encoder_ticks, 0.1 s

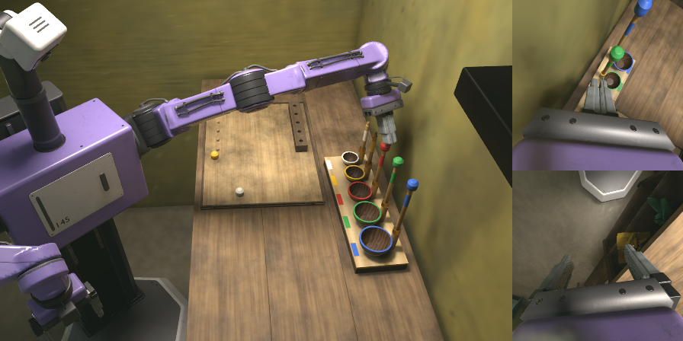R joints 158 40 38 133 -30 -76 81, 353 -164 182, 0 0 -100, 0 100 0, 94. L joints 124 29 -74 50 115 -106 120, 498 691 271, 56 -17 -81, -31 -95 -1, 4. Torso joints 695. Base. Camera 930 -194 1058, -52 49 -70, 68 73 0
3843,2502,2479,3558,1710,1185,2974,94,3463,2383,1203,2621,3362,840,3409,4,695,0,0,2048

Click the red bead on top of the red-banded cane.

3838,2492,2486,3548,1717,1183,2974,94,3444,2397,1213,2602,3358,843,3416,7,694,0,0,2048
